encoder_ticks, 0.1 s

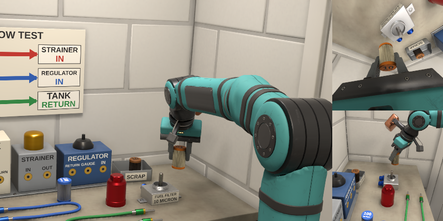R joints 13 -5 104 -11 58 25, 671 -178 132, 35 -24 -91, 57 82 0, 37. Camera -510 595 580, 83 -51 -22, -51 -86 7
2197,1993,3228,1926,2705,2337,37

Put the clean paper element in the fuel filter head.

2188,1984,3235,1987,2677,2199,30
